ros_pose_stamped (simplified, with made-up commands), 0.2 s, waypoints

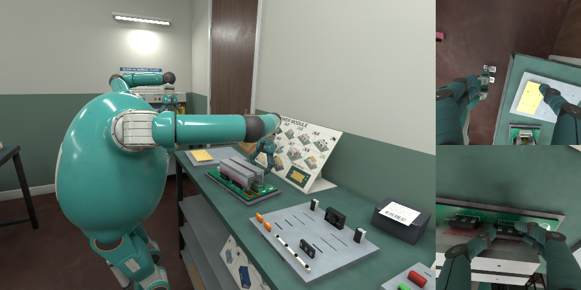R 544 -125 67, -25 -4 -97, 34 -94 -5, 34, tips 0 -27 145, 12 18 145, -12 30 147. L 267 403 220, -1 0 -100, 99 15 -1, 105, tips 0 62 145, 12 -61 147, -12 -61 147. Base. Camera -19 -864 482, 41 86 -31, 91 -42 2
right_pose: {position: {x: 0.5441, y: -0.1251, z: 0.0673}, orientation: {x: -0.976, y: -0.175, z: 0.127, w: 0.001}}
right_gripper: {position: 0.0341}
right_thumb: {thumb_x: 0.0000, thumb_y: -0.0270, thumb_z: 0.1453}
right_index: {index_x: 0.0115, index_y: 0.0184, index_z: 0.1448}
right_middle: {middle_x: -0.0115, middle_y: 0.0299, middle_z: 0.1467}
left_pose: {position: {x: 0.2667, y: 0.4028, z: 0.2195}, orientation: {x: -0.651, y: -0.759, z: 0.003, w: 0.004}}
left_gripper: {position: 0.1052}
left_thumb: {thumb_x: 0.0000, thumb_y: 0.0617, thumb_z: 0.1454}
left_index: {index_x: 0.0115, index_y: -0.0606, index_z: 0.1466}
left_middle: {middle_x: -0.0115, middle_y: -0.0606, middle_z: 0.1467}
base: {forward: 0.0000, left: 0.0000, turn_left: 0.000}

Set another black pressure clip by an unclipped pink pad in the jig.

right_pose: {position: {x: 0.5433, y: -0.1259, z: 0.0600}, orientation: {x: -0.975, y: -0.176, z: 0.137, w: 0.000}}
right_gripper: {position: 0.0191}
right_thumb: {thumb_x: 0.0000, thumb_y: -0.0206, thumb_z: 0.1439}
right_index: {index_x: 0.0115, index_y: 0.0191, index_z: 0.1451}
right_middle: {middle_x: -0.0115, middle_y: 0.0191, middle_z: 0.1446}
left_pose: {position: {x: 0.2668, y: 0.4029, z: 0.2196}, orientation: {x: -0.651, y: -0.759, z: 0.003, w: 0.004}}
left_gripper: {position: 0.1058}
left_thumb: {thumb_x: 0.0000, thumb_y: 0.0612, thumb_z: 0.1450}
left_index: {index_x: 0.0115, index_y: -0.0610, index_z: 0.1465}
left_middle: {middle_x: -0.0115, middle_y: -0.0610, middle_z: 0.1467}
